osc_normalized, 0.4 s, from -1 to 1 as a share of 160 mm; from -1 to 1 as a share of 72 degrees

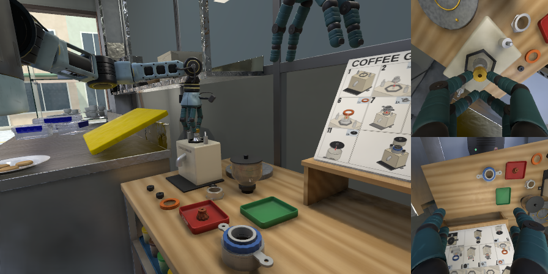R 564 -78 389, 0 0 -100, 0 100 0, 112, tips 19 -66 131, 19 66 131, -19 66 131, -19 -66 131. L 515 445 202, -6 5 -100, -64 -77 0, 20, tips 18 19 131, 19 -18 131, -19 -7 127, -19 7 127. Base. Camera 256 -387 324, 35 92 -18, 93 -36 -6

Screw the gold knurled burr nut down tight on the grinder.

[0.000, 0.000, 0.000, 0.000, 0.000, 0.000, -1.00, 0.000, 0.000, 0.000, 0.000, 0.000, 0.000, 0.000, 0.000, 0.000, 0.000, 0.000, 0.000, -0.009, -0.096, 0.000, 0.001, 0.001, 0.675, 0.43, -0.001, 0.028, 0.002, 0.000, -0.036, 0.002, 0.000, -0.084, 0.022, 0.000, 0.077, 0.022, 0.000, 0.000, 0.000]
